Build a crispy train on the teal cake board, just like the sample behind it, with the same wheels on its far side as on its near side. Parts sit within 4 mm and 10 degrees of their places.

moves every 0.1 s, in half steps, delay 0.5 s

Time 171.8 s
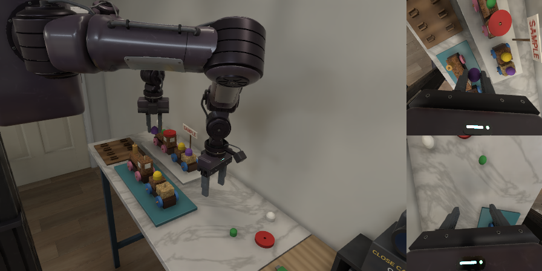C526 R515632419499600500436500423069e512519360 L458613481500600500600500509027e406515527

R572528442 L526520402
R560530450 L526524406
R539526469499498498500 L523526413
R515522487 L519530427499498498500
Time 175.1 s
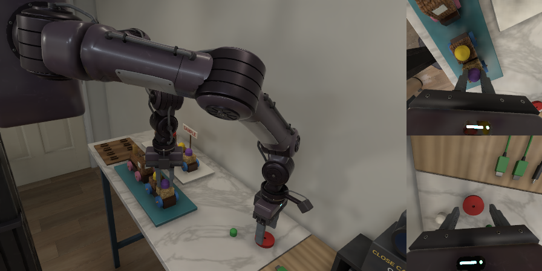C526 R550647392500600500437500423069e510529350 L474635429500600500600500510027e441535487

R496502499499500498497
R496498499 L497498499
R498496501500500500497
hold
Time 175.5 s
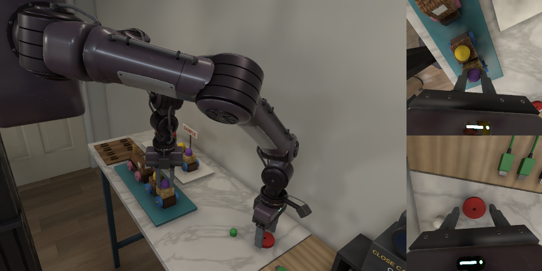C526 R550652393500600500436500423066e510531353 L474635429500600499600500510037e441535487

R498498501500500500497
hold
R496498499500500500497
hold
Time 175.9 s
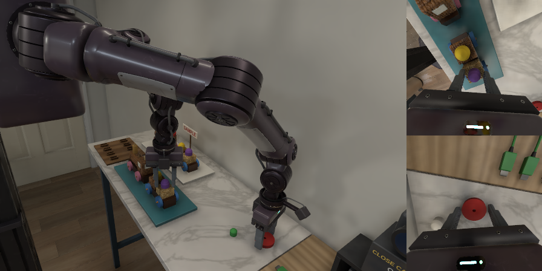C526 R550653393500600500436500423060e510532353 L474635429500600499600500510042e441535487

R496498499500500500497
hold
hold
R498498501
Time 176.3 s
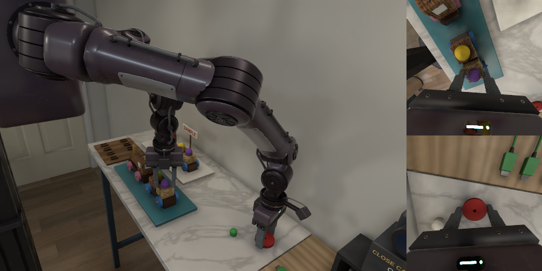C526 R550653393500600500436500423054e510532354 L474635429500600499599500510042e441535487

hold
R498498501499500498496
R496498501499500498509
hold
R497496499 L498496501
R497484499 L498484501
R498470501501500502500 L496470501
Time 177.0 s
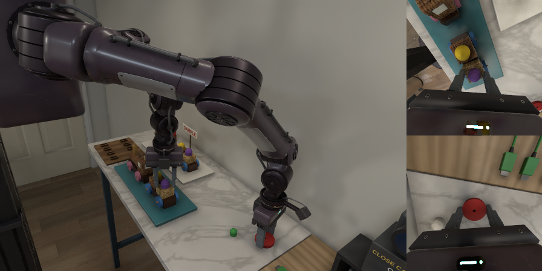C526 R550653393500600500436500423053e510532354 L474635429500600499600500510042e441535487

R496452501 L494454506
R490440503 L490442516500500500538
R475444514 L476448543e489446539
R457458530 L460460569e475442560
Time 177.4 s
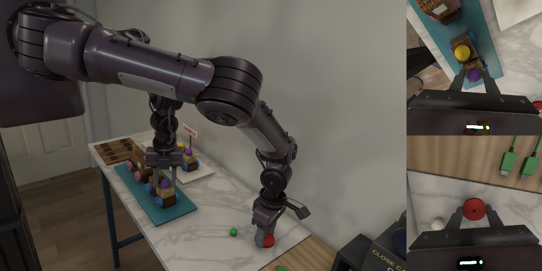C526 R550653393500600500436500423052e510532353 L474635429500600499600500510042e441535487

R436464545 L452472588
R420466554 L447480598
R413470558e503488510 L445484599
R413472558e507488523 L446488596
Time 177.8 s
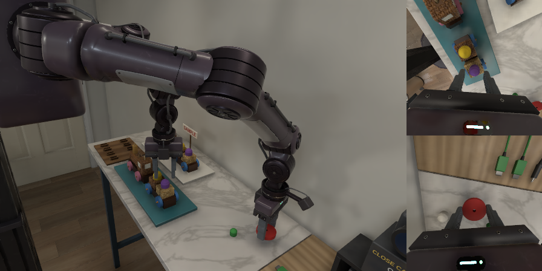C526 R550643393500600500436500423053e510527349 L474625430500600499600500510042e440530491

R415474556 L448490596
R415476556 L448492596
R413478558 L446494596e408480556
R413478558500498500500 L447496598
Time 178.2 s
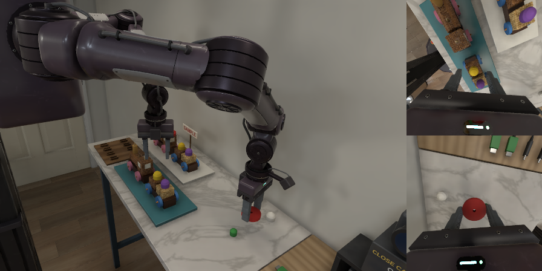C526 R537635402500600500436500423053e509524346 L464619448500600499600500510064e431521508

R412478561 L447498598
R411478559 L445498599
R411478559e504498574 L445498599
R413482558 L448500596
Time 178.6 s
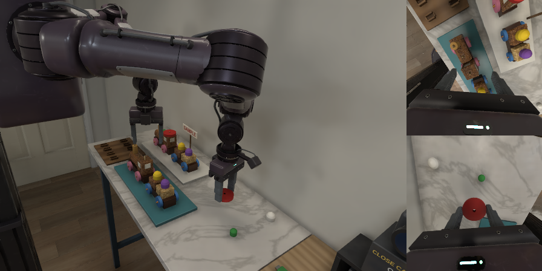C526 R518630414500600500436500423053e511522351 L453616470500600499600500510080e412517524

R413482558 L448502596
R413482558 L448504598
R413484556e482502591 L448506596
R413486556e476482598 L449508593
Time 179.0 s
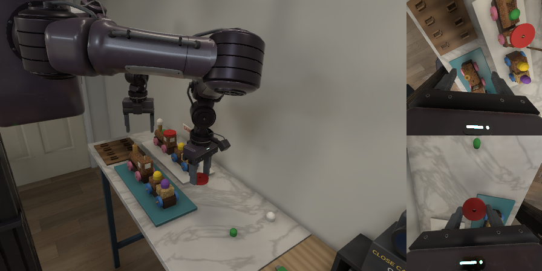C526 R499625428500600500436500423053e512523362 L441616491500600499600500510080e389514533

R415488558e469484595 L451514586
R417490555e463496589 L458516574
R425494548e458492582 L474518546
R437500540e459490571 L491520518
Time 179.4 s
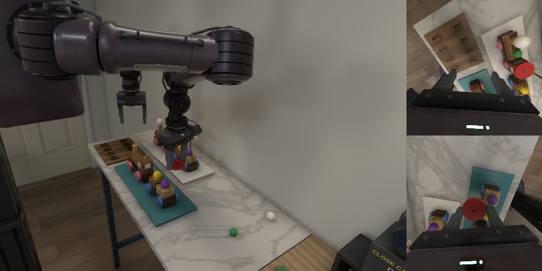C526 R480621441500600500436500423053e511524380 L429617513500600499600500510080e366515534

R461512523e472502544 L499512503
R483518507
R496510501 L501496496
hold
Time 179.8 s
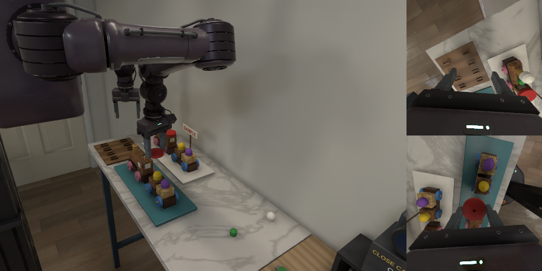C526 R461619454500600500436500423053e504521401 L419620533500600499600500510080e353518532

hold
hold
hold
hold
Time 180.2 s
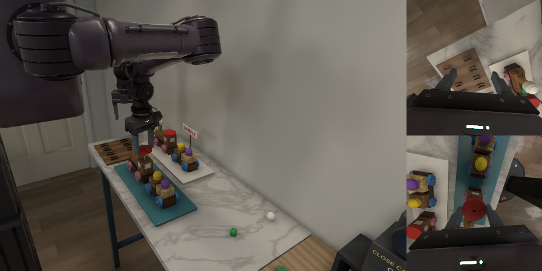C526 R452621460500600500436500423053e498521411 L417623536500600499600501510080e353518532

R500500494 L501498496
R502500493 L502498493
hold
L501498496
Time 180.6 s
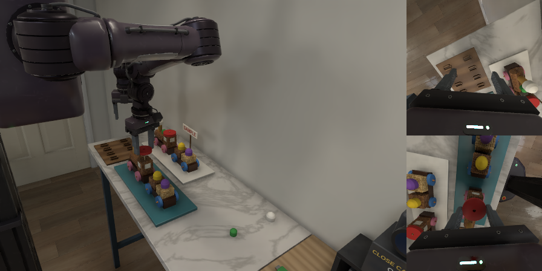C526 R452621460500600500436500423053e498521411 L417623535500600499600500510080e352518532

hold
hold
R499508498
R499516498
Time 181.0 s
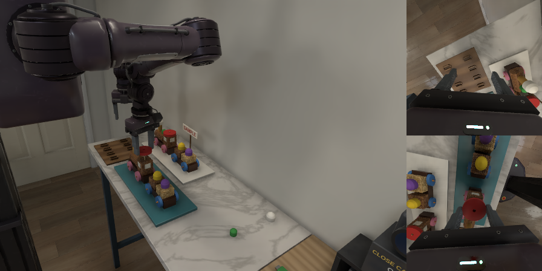C526 R452621460500600500436500423053e498522411 L418623535500600499600501510080e353518532

R499518498
R499516498
R499514496
R499514496
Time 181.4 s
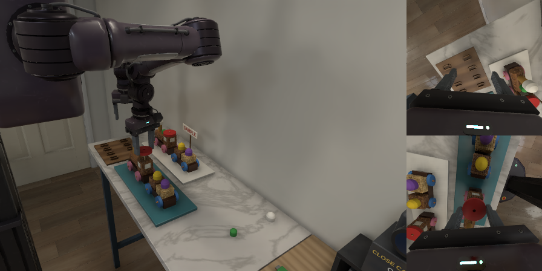C526 R452622460500600500436500423053e498522411 L418623535500600499600500510080e353518532

R499514498
R499512498
R501506496
R501502496
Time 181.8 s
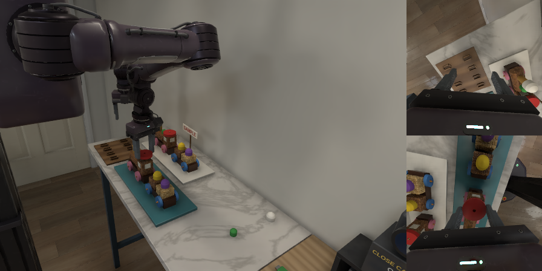C526 R452626460500600500436500423053e497524412 L418623535500600499600500510080e353518532

hold
R499500498
R499500498500500500516
hold
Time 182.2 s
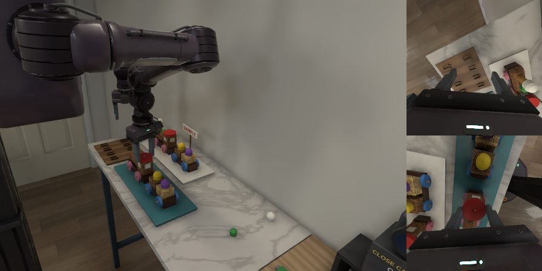C526 R452629460500600500437500423053e497526412 L418623535500600499600500510080e353518532

hold
hold
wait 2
R499496496
R499484496
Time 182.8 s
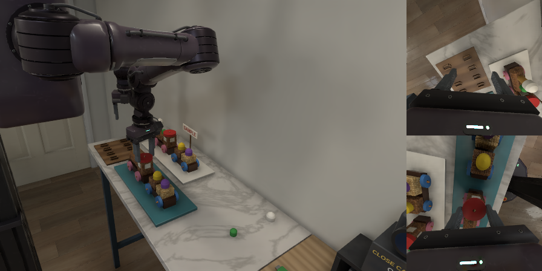C526 R452629460500600500437500423053e497526412 L418623535500600499600500510080e353518532

R503472495499500498497
R516466485
R532466469
R556478449
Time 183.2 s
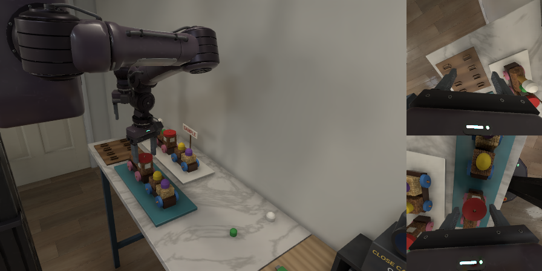C526 R452629460500600500437500423069e497526412 L418623535500600499600501510080e353518532

R574492433e544478419
R583502428501500502497e540482412
R584508428e533486410 Le503502501
R583514428500500500497e526492408
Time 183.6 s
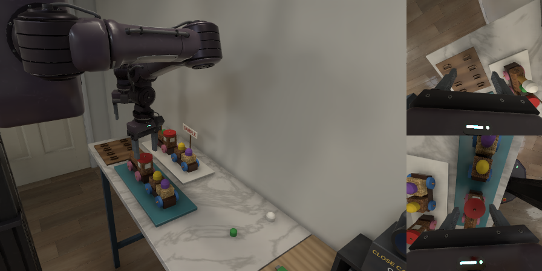C526 R454623458501600500437500423069e498523410 L418623535500600499600500510080e353518532

R579516430e518496415
R581518429499502498497e512498417
R582520427e506498417
R582522427500500500497
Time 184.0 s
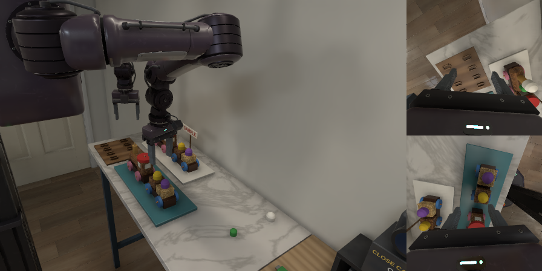C526 R471622445500600500437500423063e507518393 L418623535499600499600501510080e353518532

R581522431e497518415
R579524432500500500497e490526421
R580530427e487528431
R581532429499500498497
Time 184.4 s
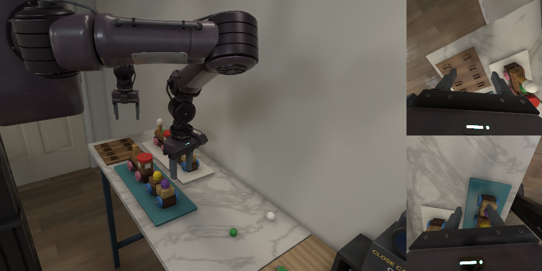C526 R489626429500600500436500423057e512517373 L418623535500600499600500510080e353518532

R577532432
R571534438500500500497
R561536448e492522480
R538532467502502499497
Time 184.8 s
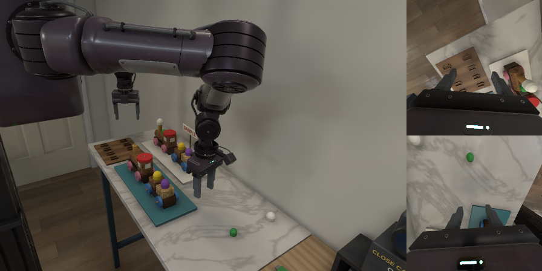C526 R507631414500600500436500423051e511520354 L418623535500600499600501510080e353518532

R516528483
R505514494499500498497
hold
R498498501499500498497
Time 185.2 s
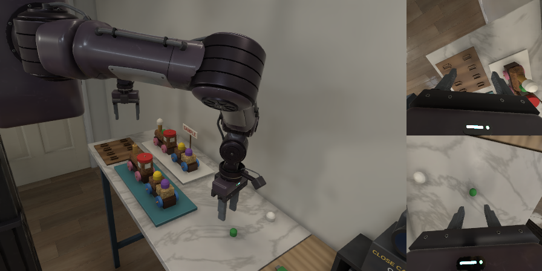C526 R524639400500600499436499423045e509523344 L418623535500600499600500510080e353519532

hold
R497500499500500500497
R496508499
R496516501502500499497
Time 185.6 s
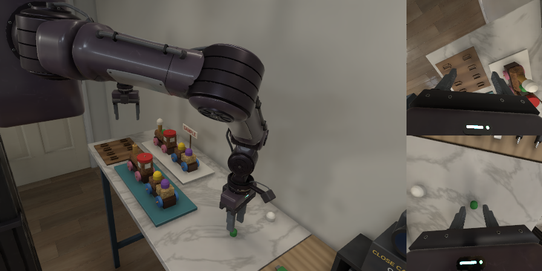C526 R528644397500600500436500423039e508527343 L418623535499600499600501510080e353518532

R496526501
R498530501500500500497
R497526499
R499520498500500500497
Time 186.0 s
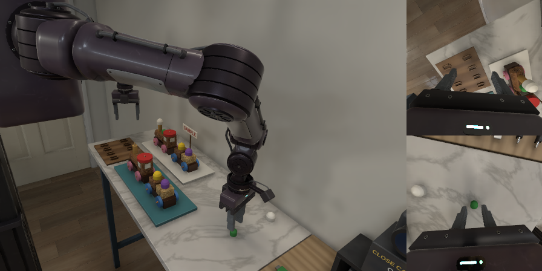C526 R528644397500600500436500423033e508527343 L418623535500600499600501510080e353518532

R497510499
R497502499502500499497
hold
R499498498500500500497
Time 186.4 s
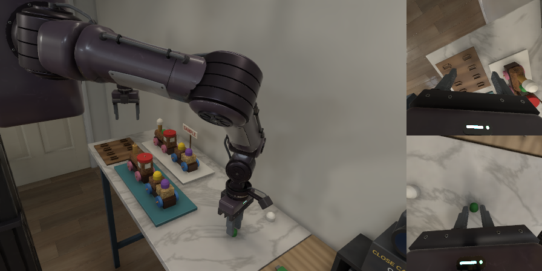C526 R528650398500600500436500423027e508530345 L418623535500600499600501510080e353518532

hold
hold
R499500498500500500496
R499498498500500500509
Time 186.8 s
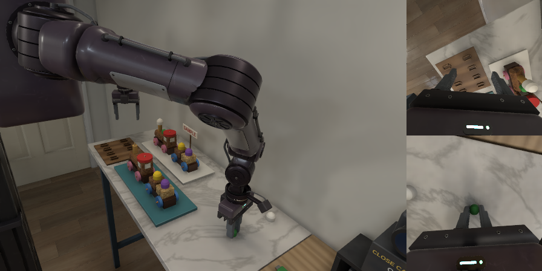C526 R528652398500600501436501423021e508531346 L418623535500600499600501510080e353518532

hold
hold
hold
hold
hold
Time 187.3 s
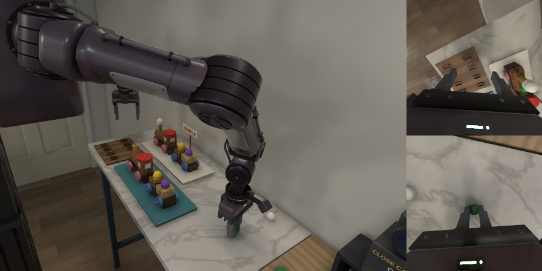C526 R528652398500600500436500423020e508531346 L418623535500600499600501510080e353518532

R497500499
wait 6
R498498501
hold
hold
hold
R499486498
R499470498
R497452499
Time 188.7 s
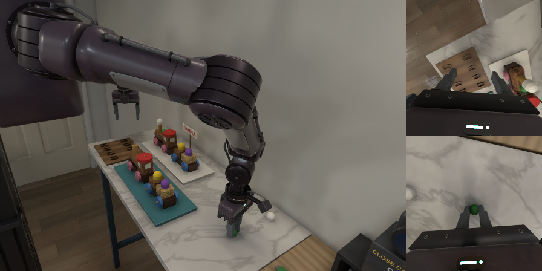C526 R528652398500600500436500423020e508531346 L418623535500600499600501510080e353518532

R492440502
R476446516
R456458534
R439464552e511488528
R426466565e514490540
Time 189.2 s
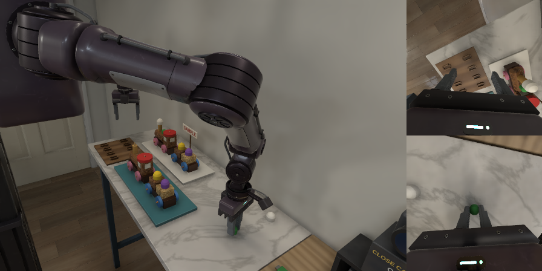C526 R528649398500600500436500423020e508530345 L418623535500600499600501510080e353518532

R421470568e515500554
R421472568e514500560
R418474567
R420476567
